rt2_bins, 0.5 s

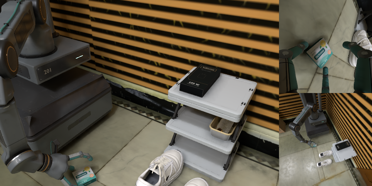R 423 -163 49, 27 65 -71, 94 -1 35, 103, tips 0 -60 147, 51 30 147, -52 30 147. Camera 967 -556 794, -48 70 -53, 83 56 0

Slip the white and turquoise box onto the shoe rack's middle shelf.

0 129 130 118 128 128 128 122 128 137 128 117 122 128 137 122 128
